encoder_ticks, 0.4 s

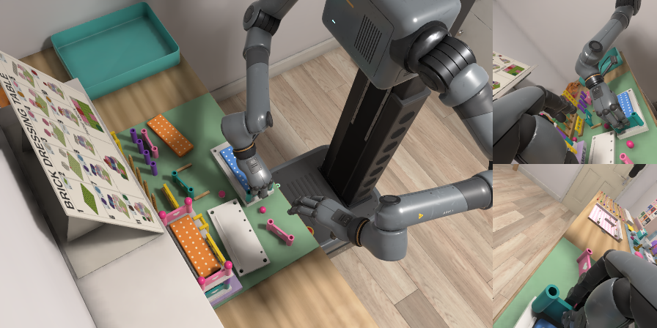R joints 24 19 -57 93 55 -56 -38, 411 97 69, -3 6 -100, -4 100 6, 1, tips 17 36 123, 24 53 125, 6 53 124, -13 42 57. L joints -27 58 18 123 111 -65 -65, 392 309 256, 14 -31 -94, -37 87 -34, 96, tips 17 13 122, 29 -106 123, 6 -107 125, -18 -107 121. Torso joints 779. Base. Camera 860 647 1415, -29 -41 -86, -87 49 6
2322,2263,1397,3107,2679,1409,1611,1,17,36,123,24,53,125,6,53,124,-13,42,57,1745,2706,2253,3444,3311,1303,1313,96,17,13,122,29,-106,123,6,-107,125,-18,-107,121,779,0,0,2048

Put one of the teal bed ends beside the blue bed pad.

2323,2260,1395,3096,2681,1415,1605,0,18,41,122,24,50,124,6,51,123,-13,41,58,1746,2706,2253,3444,3311,1303,1313,96,17,13,122,29,-106,123,6,-107,125,-18,-107,121,779,0,0,2048
